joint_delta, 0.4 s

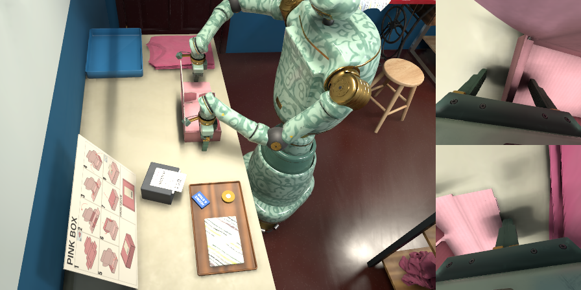R joints 65 56 -82 103 94 -94 84, 439 -313 13, 0 -7 -100, -13 -99 7, 0. L joints 37 -4 -30 83 64 -140 80, 487 56 15, 4 0 -100, -11 -99 0, 89. Torso joints 325. Base. Camera 745 896 1123, -22 -57 -79, -97 24 10

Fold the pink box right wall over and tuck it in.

R502494499495501497503500 L501502482484477520497501 B500500500
